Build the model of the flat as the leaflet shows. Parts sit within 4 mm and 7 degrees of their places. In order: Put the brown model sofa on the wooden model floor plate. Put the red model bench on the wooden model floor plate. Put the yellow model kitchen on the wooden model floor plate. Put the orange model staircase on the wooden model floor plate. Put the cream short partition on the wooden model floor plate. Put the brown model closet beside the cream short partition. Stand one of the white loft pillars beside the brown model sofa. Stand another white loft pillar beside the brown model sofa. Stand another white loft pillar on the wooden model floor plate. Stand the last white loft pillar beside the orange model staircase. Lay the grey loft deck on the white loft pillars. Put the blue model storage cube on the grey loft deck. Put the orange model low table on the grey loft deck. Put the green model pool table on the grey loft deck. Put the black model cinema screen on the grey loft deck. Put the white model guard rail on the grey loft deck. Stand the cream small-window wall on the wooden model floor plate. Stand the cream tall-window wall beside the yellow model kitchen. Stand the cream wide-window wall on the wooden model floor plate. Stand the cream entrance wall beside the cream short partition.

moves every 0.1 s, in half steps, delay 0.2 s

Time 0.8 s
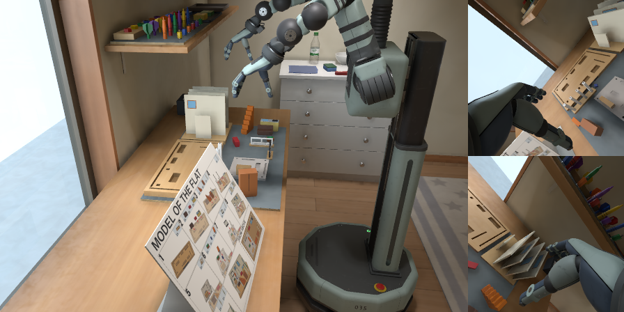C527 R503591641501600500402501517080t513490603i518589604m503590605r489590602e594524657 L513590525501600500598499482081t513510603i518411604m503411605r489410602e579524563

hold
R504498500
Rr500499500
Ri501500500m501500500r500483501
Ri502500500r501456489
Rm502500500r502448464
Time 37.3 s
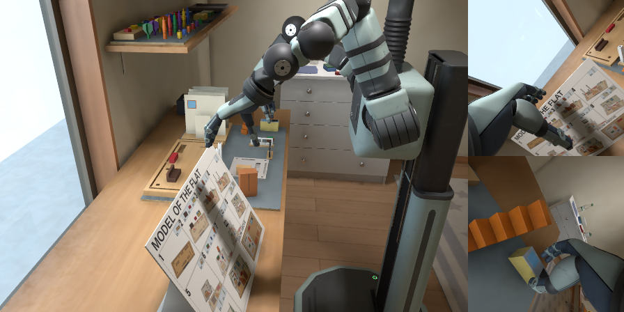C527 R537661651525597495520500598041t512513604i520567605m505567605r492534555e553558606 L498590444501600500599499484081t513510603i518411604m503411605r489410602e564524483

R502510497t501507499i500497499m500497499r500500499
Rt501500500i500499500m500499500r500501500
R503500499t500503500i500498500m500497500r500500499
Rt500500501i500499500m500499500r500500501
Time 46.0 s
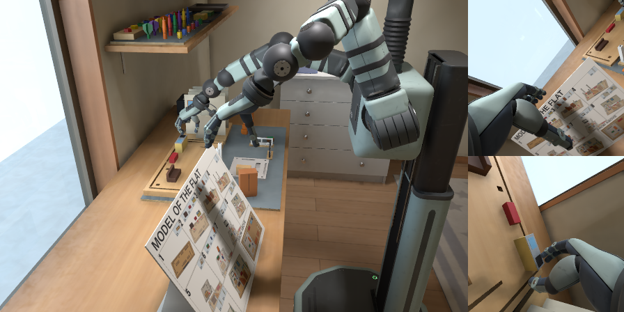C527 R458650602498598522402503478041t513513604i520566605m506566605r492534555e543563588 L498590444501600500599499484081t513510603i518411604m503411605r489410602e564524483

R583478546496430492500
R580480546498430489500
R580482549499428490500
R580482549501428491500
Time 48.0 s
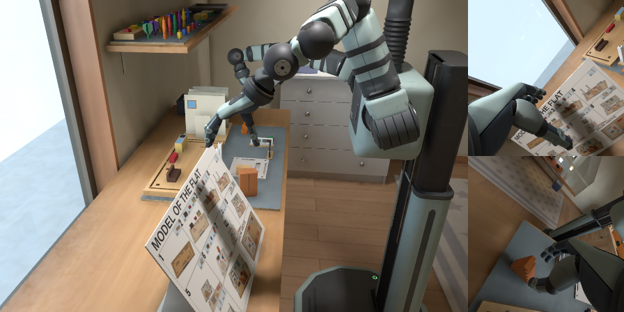C527 R515641652481598509587521456041t513512604i520566605m506566605r492534555e558579622 L498590444501600500599499484081t513510603i518411604m503411605r489410602e564524483

hold
hold
R502522497
R501546496500498500500
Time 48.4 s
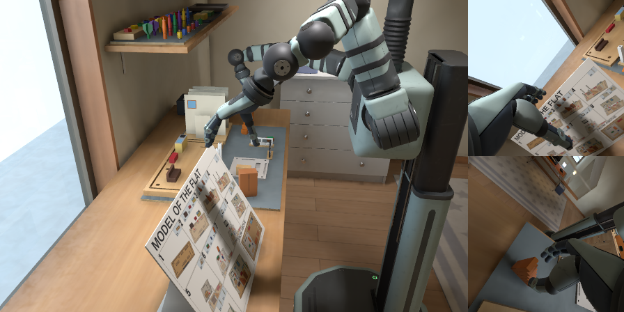C527 R515642652481598508588521457041t513512604i520566605m506566605r492534555e558579622 L498590444501600500599499484081t513510603i518411604m503411605r489410602e564524483

R501550496
R501540496
R502532497
R502524497502500501500t500502500i500498500m500498500
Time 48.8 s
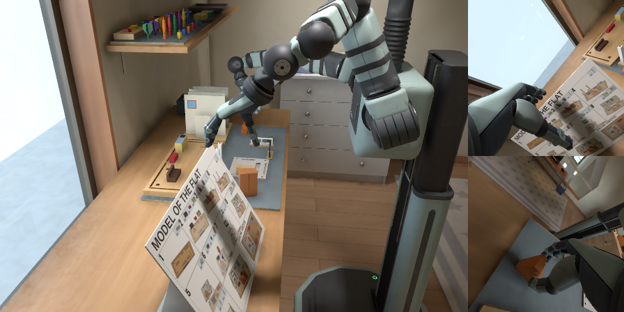C527 R514652652481598508588520458041t513512604i520566605m506566605r492534555e556585622 L498590444501600500599499484081t513510603i518411604m503411605r489410602e564524483

R502516497t500503500i500499500m500499500
R504510498t500507499i500497499m500497499r500500499
R502502497t499500500i500499500m500499500r500500501
Rt500503500i500498500m500497500r500500499
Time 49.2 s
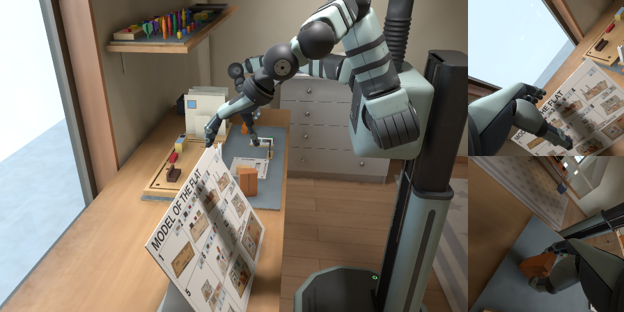C527 R514656652481598508588521458037t513515604i520564605m506565605r492534555e556588622 L498590444501600500599499484081t513510603i518411604m503411605r489410602e564524483

Rt500500501i500500501m500499501r500500501
Rt500504500i500496500m500496500
Rt500504500i500495500m500495500
Rt500505500i500495500m500495500
Rt500504500i500495500m500495500
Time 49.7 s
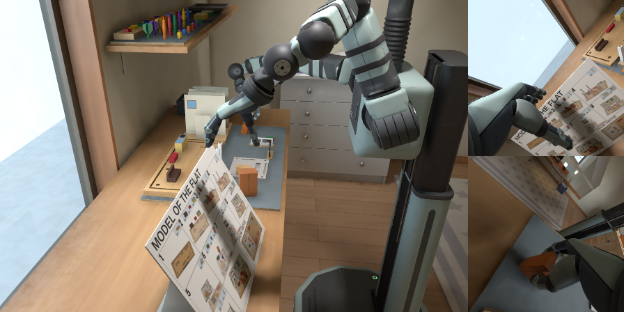C527 R514656652481598508588521458029t513519604i520561605m506560605r492534556e556588622 L498590444501600500599499484081t513510603i518411604m503411605r489410602e564524483

Rt500499500i500499500m500499500
Rt500505499i500498499m500498499r500500499
Rt501510498i500497499m500496498r500500497
Rt501513497i499496499m499495498
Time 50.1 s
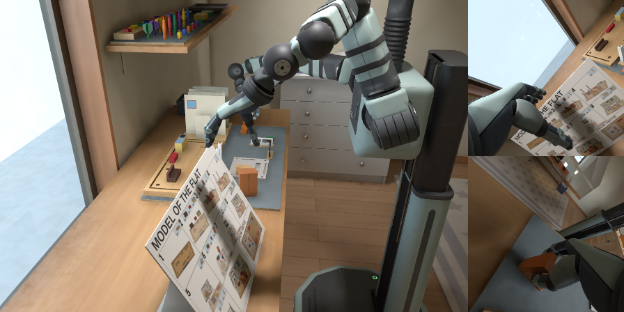C527 R514656652481598508588521458027t513519605i520558605m506558606r492534556e556588622 L498590444501600500599499484081t513510603i518411604m503411605r489410602e564524483

Ri499495499
Ri499494499m500494498r500500498
Rr500500498
Rr500500498
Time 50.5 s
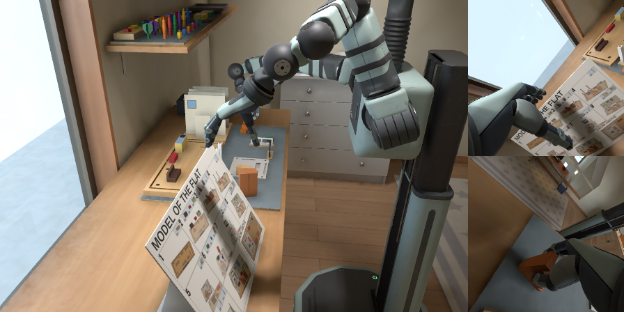C527 R514656652481598508588521458024t513521604i519558605m505558605r492534553e556588622 L498590444501600500599499484081t513510603i518411604m503411605r489410602e564524483

hold
Rr500500498
R503498495
hold
R503498495r500501498
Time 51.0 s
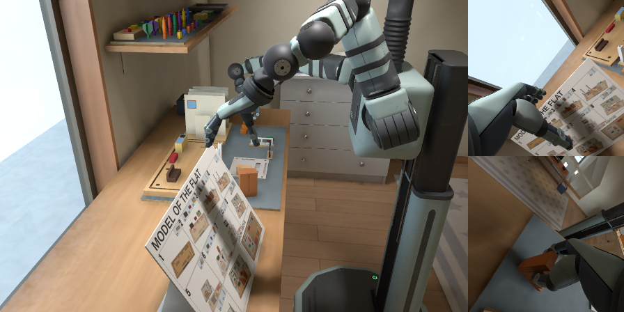C527 R514656651481598508588521458024t513521604i520558605m506558605r492534550e556588622 L498590444501600500599499484081t513510603i518411604m503411605r489410602e564524483

hold
hold
R502494497
R502488494500502500500m499494498r500501499
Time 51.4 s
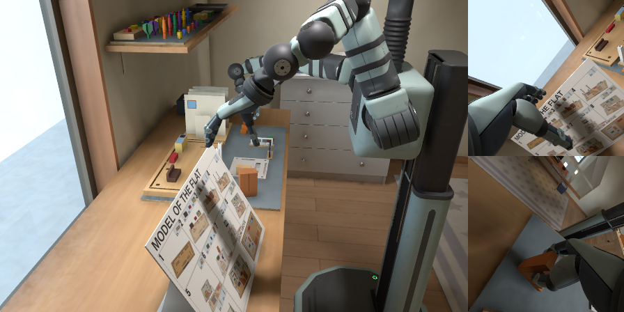C527 R514656651481598509588521458024t513521604i520558605m506558605r492535548e556588622 L498590444501600500599499484081t513510603i518411604m503411605r489410602e564524483

R498482482500510500500
R489480466500522500500
R477480444500540500500
R467480423500556500500
